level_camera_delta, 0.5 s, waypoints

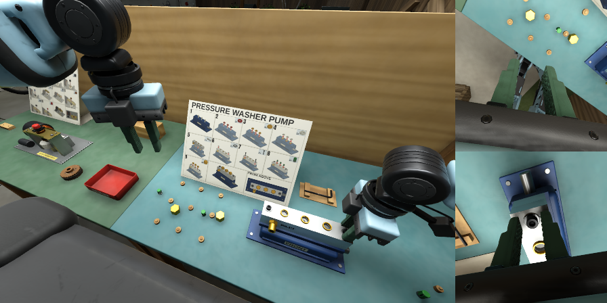R 288 415 171, 0 100 0, -40 0 -92, 24. L -167 233 269, 0 100 0, 100 0 9, 28. Base. Camera 547, 0 68 73, 100 0 0

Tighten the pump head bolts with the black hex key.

R501479506499488502500 L500500500500501500500 B500500500
